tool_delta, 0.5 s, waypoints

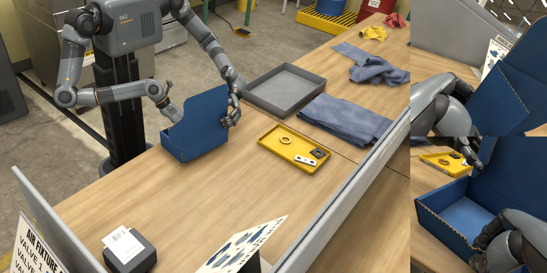R -56 930 1141, 14 97 21, 76 3 -65, 0, tips 17 39 123, 24 53 124, 6 52 123, -13 49 121. L 107 837 1093, -73 37 -58, -62 1 78, 38, tips 16 -11 124, 25 -66 125, 6 -67 125, -15 -69 121. Base. Camera 1804, 4 65 76, 100 -5 0

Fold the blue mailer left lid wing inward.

R496499506501499500501t502526488i499482491m500496498r500499500 L505494508500500500491t501493500i499506499m500508500r501510500 B500500500
